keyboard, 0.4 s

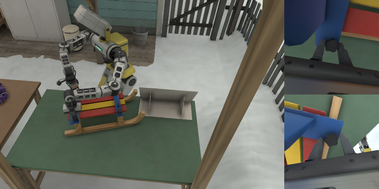R -482 1152 1195, 0 100 0, -65 0 76, 43. L -424 1155 958, 0 100 0, 99 0 17, 32. Base. Camera 1318, 1 69 72, 100 -2 0

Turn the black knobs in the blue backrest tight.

R> r1 q44 z5 L> d1 f1 q10 z15
